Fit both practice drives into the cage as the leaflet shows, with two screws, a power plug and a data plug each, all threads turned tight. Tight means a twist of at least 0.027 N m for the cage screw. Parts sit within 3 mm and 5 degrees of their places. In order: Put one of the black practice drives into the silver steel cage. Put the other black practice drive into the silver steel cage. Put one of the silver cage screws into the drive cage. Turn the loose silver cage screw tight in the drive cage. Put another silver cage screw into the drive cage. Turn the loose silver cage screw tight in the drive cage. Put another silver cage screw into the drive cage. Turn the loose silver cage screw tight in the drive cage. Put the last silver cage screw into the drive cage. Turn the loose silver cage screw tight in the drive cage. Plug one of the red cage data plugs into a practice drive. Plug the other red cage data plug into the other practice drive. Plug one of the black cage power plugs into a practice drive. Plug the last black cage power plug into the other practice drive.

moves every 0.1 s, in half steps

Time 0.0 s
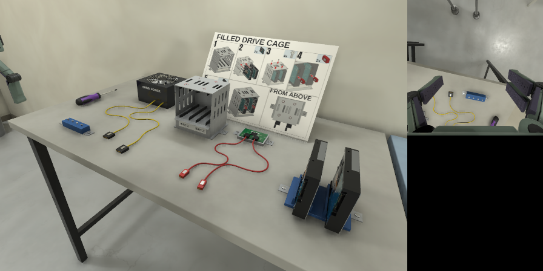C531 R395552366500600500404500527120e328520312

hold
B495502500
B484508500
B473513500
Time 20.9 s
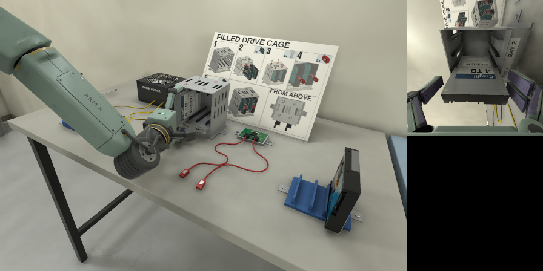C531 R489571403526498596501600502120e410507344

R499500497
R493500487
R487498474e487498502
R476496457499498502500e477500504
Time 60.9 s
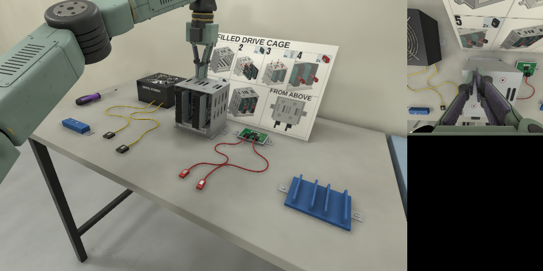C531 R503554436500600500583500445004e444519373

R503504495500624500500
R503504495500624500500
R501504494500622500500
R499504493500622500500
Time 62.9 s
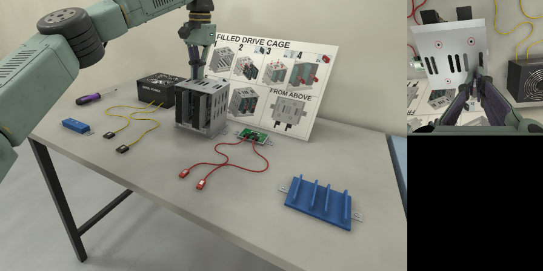C531 R501554433500600500418500557004e438522375

hold
hold
R499506502
R499506502500494500500
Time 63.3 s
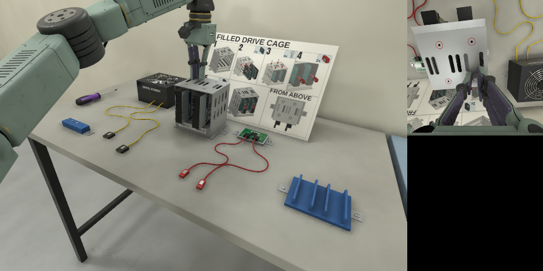C531 R501553433500600500419500558011e439522375

R499502502500470500500
R502500501499440502500
R504500500499410502500
R508500498500390500500
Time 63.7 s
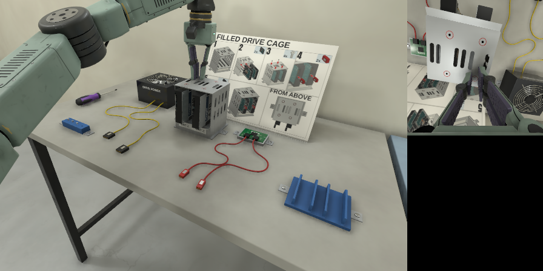C531 R501553433500600500403500523012e440522375

R507500499501384498500
R506500501500380500500
R505500503500380500500
R507500504500380500500
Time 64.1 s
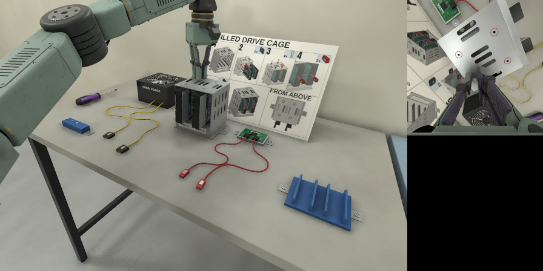C531 R503553433500600500418500443012e441521374

R503500506500380500500
R503500506500382500500
R501500507500382500500
R501500507500382500500
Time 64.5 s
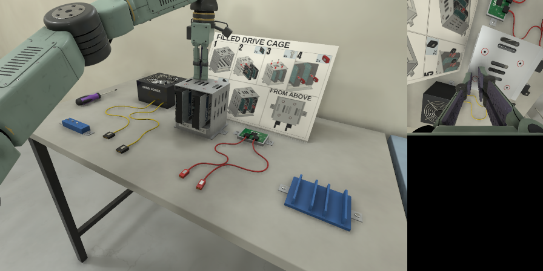C531 R503553435500600500489500401012e443520374

R499500506500380500500
R497500505500382500500
R497500505500380500500
R495500504500380500500
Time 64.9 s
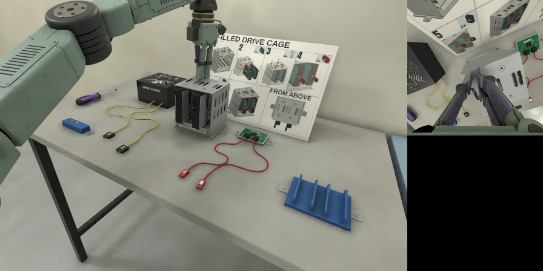C531 R503553436500600500569500427012e444519373

R494500503500382500500
R492500502500380500500
R493500501500380500500
R494500499499378502500
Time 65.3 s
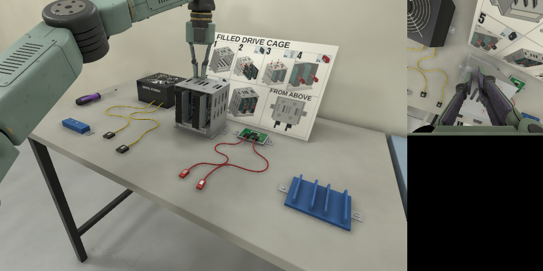C531 R502553436500600500600500503012e443518373

R494500499500378500500
R495500497500382500500
R495500497500380500500
R497500494500384500500
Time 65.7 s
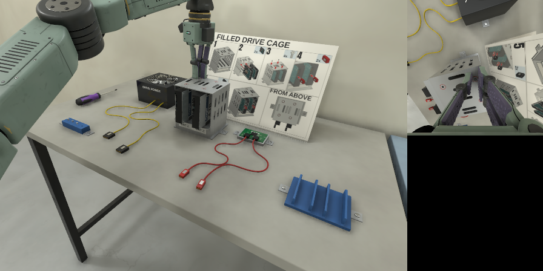C531 R501553436500600500563500578012e441517372

R498502495500398500500
R498506495500420500500
R499506497500454500500
hold
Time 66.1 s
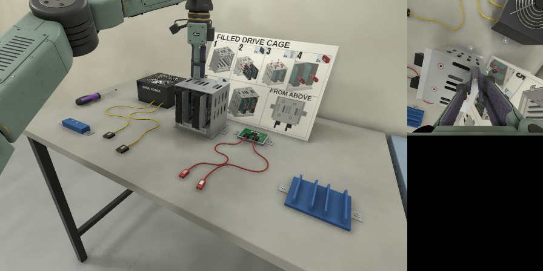C531 R500553435500600501510499600012e439515372

R502506501
hold
R502506501498500499495
hold
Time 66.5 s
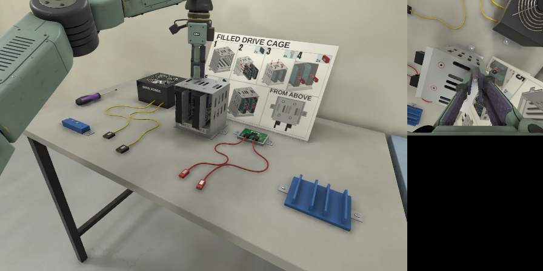C531 R500554435500600500508500600010e439515372

R502506501500502500500
hold
R502504501500506500500
R501504503500530500497
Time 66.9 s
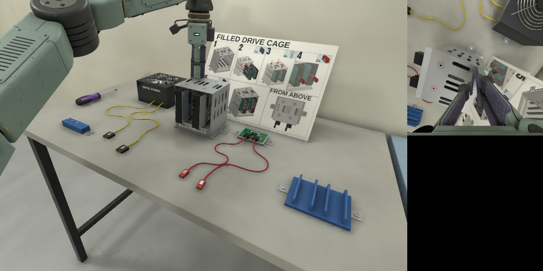C531 R500554435500600500512500599005e439515372

R503504504500560500500
R504504505500590500500
R504504505500610500500
R506504506500624500500
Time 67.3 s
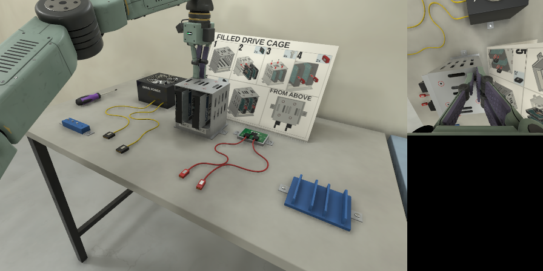C531 R501554436500600500569500572005e441517372

R507504504500622500500
R508504502500622500500
R506504501500620500500
R507504499500624500500
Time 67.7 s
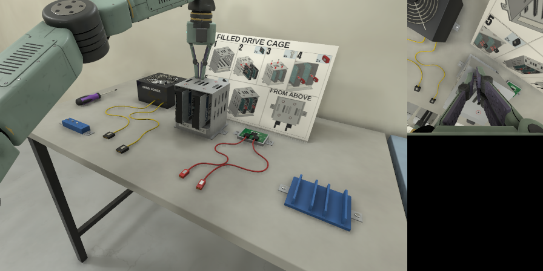C531 R502554437500600500600500495005e443518373

R506504497500624500500
R506504497500622500500
R505504496500624500500
R503504495500622500500
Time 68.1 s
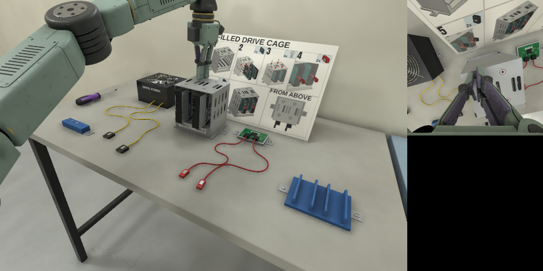C531 R503554436500600500561500421005e444520373

R501504494500622500500
R501504494500622500500
R499504493500620500500
R497504494500620500500
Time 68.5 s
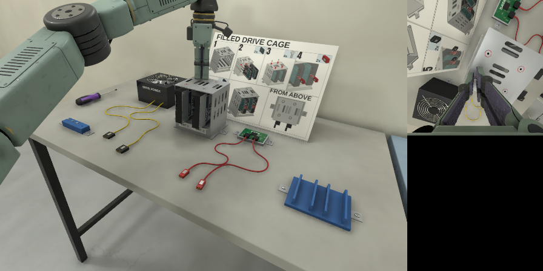C531 R504554434500600500481500402005e443520374

R496504495500620500500
R496504495500624500500
R493504496500622500500
R492504498500622500500
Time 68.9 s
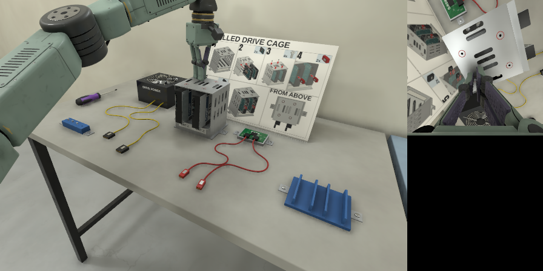C531 R503554433500600500413500450005e441521374

R493504501500620500500
R493504501500622500500
R494504503500618500500
R494504503500604500500
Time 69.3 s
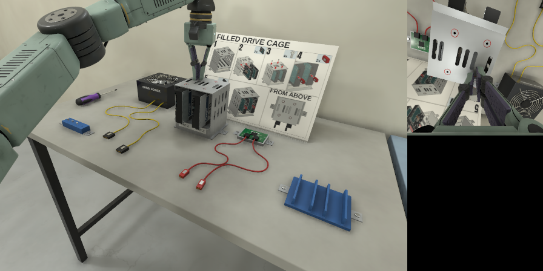C531 R501554433500600500405500531005e439522375

R495504504500582500500
R498504504500550500500
hold
R501504503500504500500
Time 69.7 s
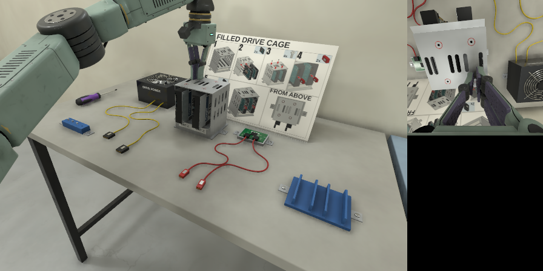C531 R501554433500600500418500557005e439523375

hold
hold
R501504503500500500506
hold
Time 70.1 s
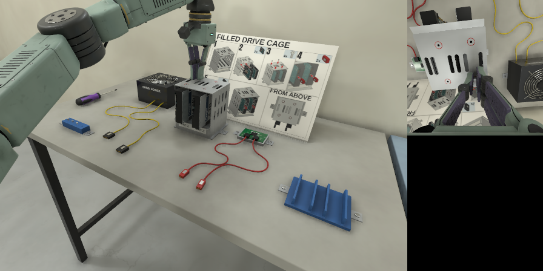C531 R501554433500600500419500558007e439523375

hold
R499506502500498500500
R499506502500494500500
R502502501500470500500
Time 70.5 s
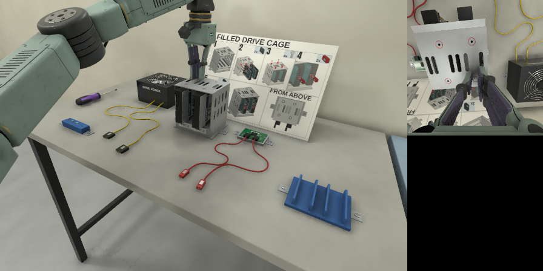C531 R501553433500600500417500555012e439522375

R502500501500442500500
R504500500500414500500
R505500498500396500500
R507500499500386500500
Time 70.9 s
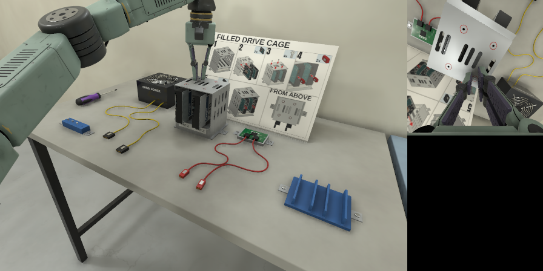C531 R502553433500600500400500496012e439522375

R506500501500386500500
R507500504500384500500
R507500504500384500500
R504500505500386500500
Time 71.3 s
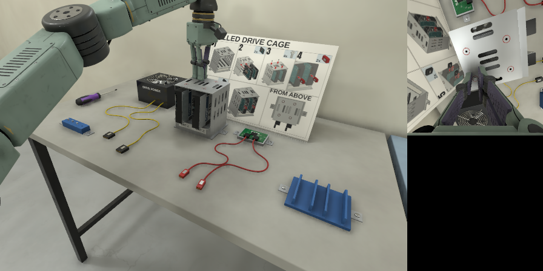C531 R503553434500600500435500424012e442521374

R502500505500384500500
R502500505500386500500
R502500505500386500500
R501500507500386500500
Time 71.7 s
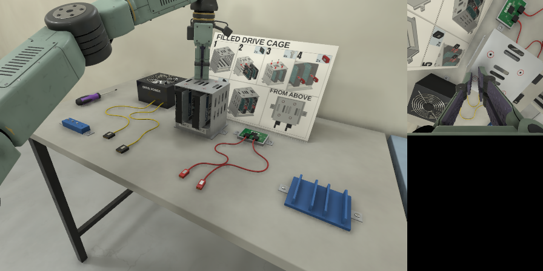C531 R503553435500600499511499401012e443520374

R498500508502384501500
R497500505502386501500
R495500504500386500500
R495500504500386500500
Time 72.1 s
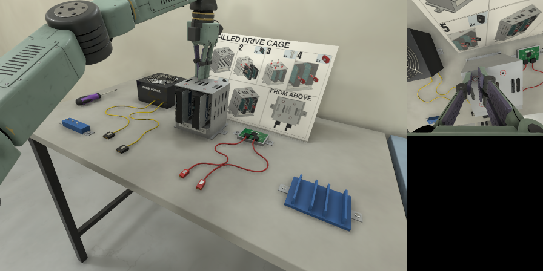C531 R503553436500600500580500440012e444519373

R494500503500386500500
R495500502500386500500
R493500501500390500500
R496506500500404500500
